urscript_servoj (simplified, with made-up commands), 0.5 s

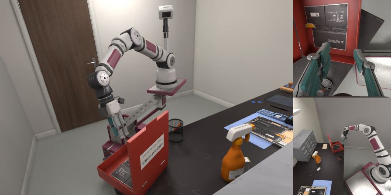R joints 102 57 20 64 0 58 8, 260 -678 1004, 29 -4 -95, -94 16 -30, 46. Torso joints 494. Camera 681 -1132 1413, -47 80 -38, 88 48 -8
servoj([1.7719, 0.9999, 0.3491, 1.1212, 0.0084, 1.0054, 0.1449])
rq_move(157)
set_torso([0.494])

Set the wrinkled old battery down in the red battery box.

servoj([1.7812, 0.9797, 0.3490, 1.1110, 0.0139, 1.0417, 0.1393])
rq_move(158)
